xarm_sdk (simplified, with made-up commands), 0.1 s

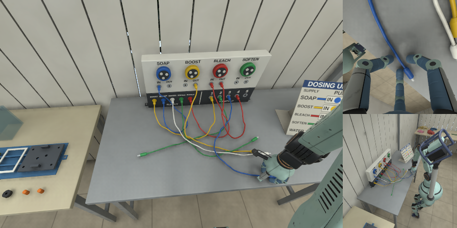R 238 -215 16, 1 -1 -100, 32 -95 1, 31, tips 0 -23 146, 20 12 147, -20 12 146. Base. Head -6 49. Camera 50 202 676, 66 -7 -75, -10 -99 0
arm.set_servo_cartesian([237.9, -215.4, 16.2, 179.5, -0.5, 18.8])
arm.set_gripper_position(184)
arm.move_thumb(0.0, -23.1, 146.4)
arm.move_index(20.2, 11.9, 146.6)
arm.move_middle(-20.4, 11.8, 146.3)
base.move(0.0, 0.0, 0.0)
head.move(-5.8, 48.8)

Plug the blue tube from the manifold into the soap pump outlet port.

arm.set_servo_cartesian([237.8, -215.4, 15.8, 179.5, -0.5, 18.8])
arm.set_gripper_position(131)
arm.move_thumb(0.0, -18.1, 146.4)
arm.move_index(16.2, 8.9, 146.5)
arm.move_middle(-16.5, 9.8, 146.3)
base.move(0.0, -0.2, 0.0)
